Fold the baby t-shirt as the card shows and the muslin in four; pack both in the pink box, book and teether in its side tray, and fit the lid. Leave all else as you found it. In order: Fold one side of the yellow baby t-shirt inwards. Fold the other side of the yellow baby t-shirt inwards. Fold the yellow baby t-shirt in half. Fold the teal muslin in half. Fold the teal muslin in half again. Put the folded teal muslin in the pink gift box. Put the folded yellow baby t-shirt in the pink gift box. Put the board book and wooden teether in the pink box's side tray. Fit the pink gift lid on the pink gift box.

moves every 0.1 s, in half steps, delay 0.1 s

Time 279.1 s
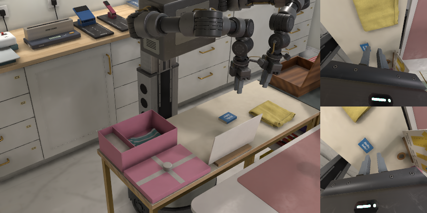C532 R589715624500600500528500404020e544622585 L619714637480598493525499403020e659629691

B500500558
B500500550
L499500498 B500500543
B500500535
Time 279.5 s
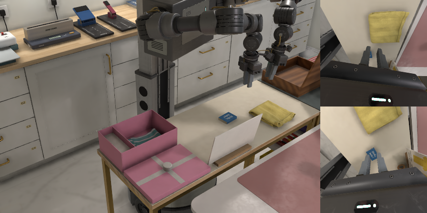C532 R601715638500600500544500410020e565622592 L629714655481598490541498409020e659629716

B500500527
R497500497 B500500519
L499500498 B500500511
L497500497500502500500
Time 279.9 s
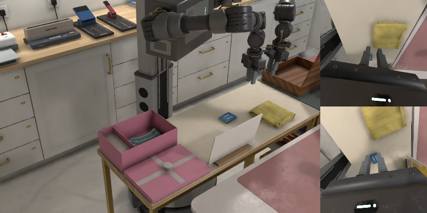C532 R606715644500600500550500414020e574622597 L632714664482598488547498412020e658629728

hold
hold
hold
hold
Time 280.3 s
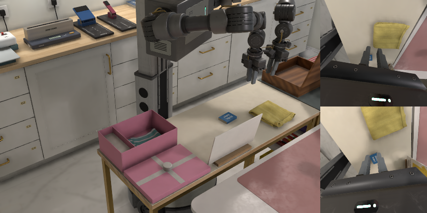C532 R606715644501600500550500414020e575622597 L632714663482598489547498412020e657629729

R505502496500500500522 L505502496500500500522
R509506492 L508506491
R515508487502498499500 L513510484503498500500
R520510483 L516512481
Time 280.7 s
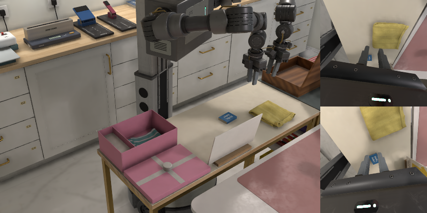C532 R607715643500600500551500414031e575622597 L633715662482598489547499412034e657629728

R524514479503498497500 L520514477504496499500
R527518479503498497500 L520518475
R530522477503498497500 L525522471504496499500
R533524474503496497500 L526526469504496499500
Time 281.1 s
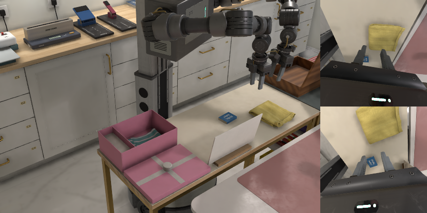C532 R612719639502600502552501415042e574625595 L637718657482598491549501413042e656631723

R535526473503496497500 L528528468504494499500
R532530473503496497500 L524530469503494497500
R529530475503498497500 L522530471503496497500
R529530478503498497500 L523530472506496498500
